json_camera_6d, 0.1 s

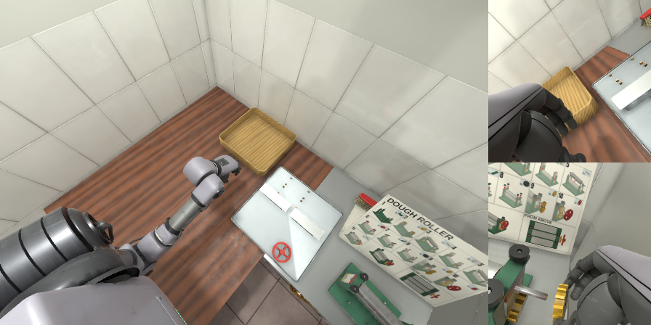R 596 638 603, -15 28 95, 86 -43 27, 36, tips 14 20 124, 23 74 125, 5 67 125, -11 41 61, -27 38 55. L -55 58 780, 0 46 89, -68 65 -33, 33, tips 15 -23 124, 23 -71 126, 5 -71 126, -11 -40 66, -27 -37 59. Base. Head 43 63. Camera 939, 0 -45 -89
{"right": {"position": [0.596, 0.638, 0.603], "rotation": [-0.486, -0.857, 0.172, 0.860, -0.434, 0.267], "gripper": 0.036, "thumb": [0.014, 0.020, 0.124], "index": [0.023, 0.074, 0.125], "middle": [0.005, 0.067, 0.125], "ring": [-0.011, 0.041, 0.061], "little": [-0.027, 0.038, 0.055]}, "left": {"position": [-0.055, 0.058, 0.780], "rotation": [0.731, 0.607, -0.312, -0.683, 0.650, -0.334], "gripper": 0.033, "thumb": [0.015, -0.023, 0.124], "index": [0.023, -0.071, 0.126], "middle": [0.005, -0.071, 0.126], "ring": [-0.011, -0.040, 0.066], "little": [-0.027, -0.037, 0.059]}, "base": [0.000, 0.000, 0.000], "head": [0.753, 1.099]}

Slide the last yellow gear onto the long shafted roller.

{"right": {"position": [0.593, 0.635, 0.605], "rotation": [-0.455, -0.890, 0.031, 0.858, -0.428, 0.285], "gripper": 0.021, "thumb": [0.015, 0.027, 0.124], "index": [0.023, 0.068, 0.125], "middle": [0.005, 0.066, 0.125], "ring": [-0.011, 0.042, 0.059], "little": [-0.027, 0.039, 0.054]}, "left": {"position": [-0.055, 0.057, 0.780], "rotation": [0.731, 0.607, -0.311, -0.683, 0.650, -0.334], "gripper": 0.033, "thumb": [0.015, -0.023, 0.124], "index": [0.023, -0.071, 0.126], "middle": [0.005, -0.071, 0.125], "ring": [-0.012, -0.041, 0.065], "little": [-0.027, -0.038, 0.059]}, "base": [0.000, 0.000, 0.000], "head": [0.753, 1.099]}
